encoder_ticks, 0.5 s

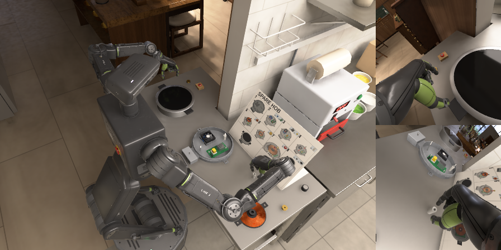R joints 40 43 -24 73 86 -95 -80, 485 -313 46, 1 0 -100, -1 100 0, 16, tips 14 25 125, 15 68 126, 7 44 74, -10 41 66, -21 39 60. L joints 11 89 -22 94 106 -45 -11, 443 463 113, -4 -19 -98, -98 19 1, 47, tips 15 -4 124, 15 -90 125, 6 -44 74, -10 -41 66, -21 -39 59. Torso joints 459. Base. Camera -174 -710 1205, 35 54 -76, 85 -52 2
2505,2539,1770,2879,3031,963,1140,16,14,25,125,15,68,126,7,44,74,-10,41,66,-21,39,60,2178,3060,1798,3119,3254,1539,1919,47,15,-4,124,15,-90,125,6,-44,74,-10,-41,66,-21,-39,59,459,0,0,2048

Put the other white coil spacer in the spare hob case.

2488,2524,1763,2850,3018,989,1108,16,15,24,125,15,68,126,7,44,73,-10,41,66,-21,39,60,2178,3060,1798,3119,3254,1539,1919,48,15,-5,124,15,-90,125,6,-44,74,-10,-41,66,-21,-39,59,459,0,0,2048
